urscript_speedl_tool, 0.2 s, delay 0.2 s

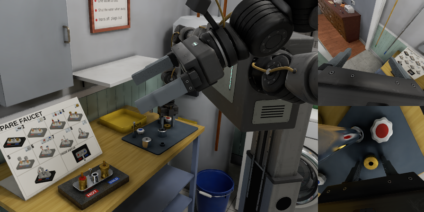R 66 735 1531, -1 100 0, 91 0 41, 58. L -24 151 445, -87 48 -9, -12 -4 99, 110. Base. Camera 758, 1 37 93, 100 -2 0

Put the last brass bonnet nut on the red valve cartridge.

speedl(in_tool([0.000, 0.000, 0.000, 0.00, 0.00, 0.00]), a=5) # right
rq_move(237) # right
speedl(in_tool([0.000, 0.000, 0.000, 0.00, 0.00, 0.00]), a=5) # left
rq_move(0) # left
set_base([0.000, 0.000, 0.00])
